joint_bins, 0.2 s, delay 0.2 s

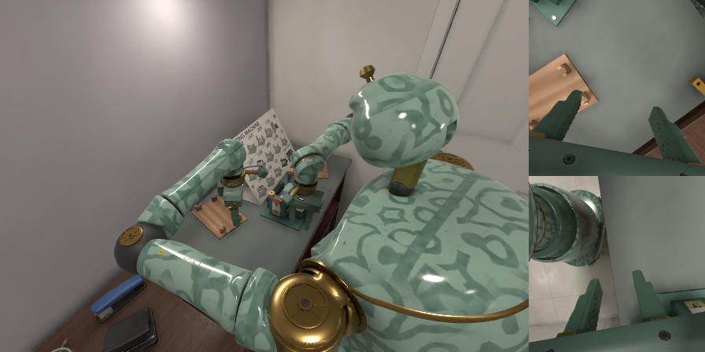R joints 100 25 -89 128 -118 98 -42, 332 -29 936, -8 14 -99, 91 42 -1, 37. L joints 99 29 -80 106 133 -123 -11, 474 101 972, 1 0 -100, -77 63 -1, 80. Torso joints 261. Base. Camera 4 371 1514, 62 -50 -61, -65 -76 -3

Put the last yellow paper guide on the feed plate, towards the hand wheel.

121 101 126 103 125 121 133 87 129 151 128 128 130 127 125 186 128 128 128 128
